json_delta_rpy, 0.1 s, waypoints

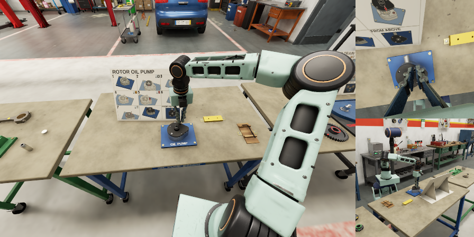R 436 229 104, 1 -1 -100, 39 -92 1, 9. Base. Head 12 48. Camera -3 151 601, 66 14 -74, 21 -98 0

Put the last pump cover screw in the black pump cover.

{"arm": {"position": {"x": -2.5, "y": 0.5, "z": -5.2}, "rotation": {"roll": 0.0, "pitch": 0.0, "yaw": -0.1}, "grip": 0.00}, "base": {"forward": 0.2, "left": 0.2, "turn_left": 0.0}, "head": {"pan": -0.2, "tilt": -0.1}}
